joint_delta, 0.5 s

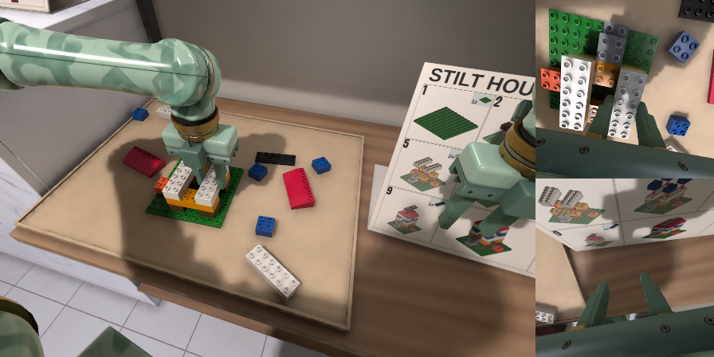R joints 106 33 -83 105 135 -121 -79, 495 -126 130, 0 0 -100, 23 -97 0, 43. L joints 121 64 -112 125 122 -96 102, 437 280 73, 1 0 -100, 24 -97 0, 30. Torso joints 211. Base. Head 27 48. Camera 192 35 442, 60 30 -74, 45 -89 0

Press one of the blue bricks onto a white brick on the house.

R502500500501502499501500 L506501502507506495508513 B500500500 E500500
